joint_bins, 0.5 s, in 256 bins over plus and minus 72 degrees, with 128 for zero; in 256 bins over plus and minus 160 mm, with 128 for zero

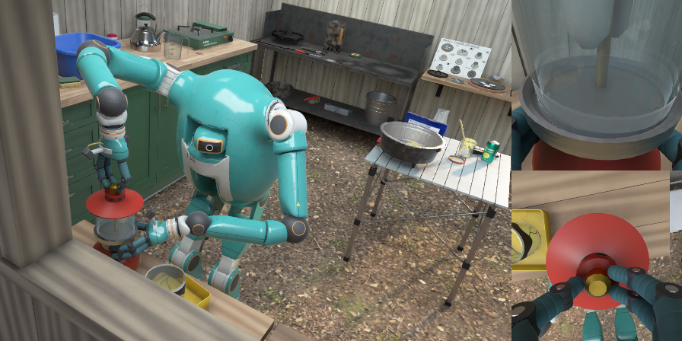R joints 127 39 -95 77 117 -83 157, 524 -22 271, -1 0 -100, -12 -99 0, 25, tips 0 -22 146, 12 20 147, -12 20 146. L joints 36 33 -39 107 -149 24 -84, 521 -19 83, 62 -74 -26, -77 -64 -1, 76, tips 0 47 146, 12 -42 147, -12 -51 147. Torso joints 447. Base. Camera 1249 728 912, -79 -38 -48, -49 86 13

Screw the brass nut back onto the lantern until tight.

123 128 137 128 122 123 59 61 128 127 128 128 129 128 128 129 128 128 128 128 129 128 128 128 124 128 128 128 128 128 128 128 128 128 127 128 128 128
